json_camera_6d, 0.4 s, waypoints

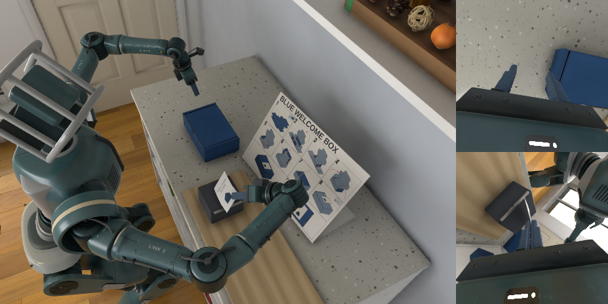R 26 133 1105, -72 11 68, -69 -16 -71, 0. L -141 -263 1486, 22 54 81, 41 71 -58, 60. Base. Camera 1093, 0 -64 -77
{"right": {"position": [0.026, 0.133, 1.105], "rotation": [-0.029, 0.981, -0.190, -0.690, -0.158, -0.706], "gripper": 0.000}, "left": {"position": [-0.141, -0.263, 1.486], "rotation": [0.885, -0.462, 0.062, 0.409, 0.706, -0.578], "gripper": 0.060}, "base": [0.000, 0.000, 0.000]}

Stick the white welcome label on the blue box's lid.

{"right": {"position": [0.024, 0.133, 1.104], "rotation": [-0.019, 0.981, -0.192, -0.690, -0.152, -0.708], "gripper": 0.000}, "left": {"position": [-0.143, -0.263, 1.486], "rotation": [0.884, -0.464, 0.061, 0.410, 0.705, -0.579], "gripper": 0.060}, "base": [-0.053, 0.035, -0.003]}
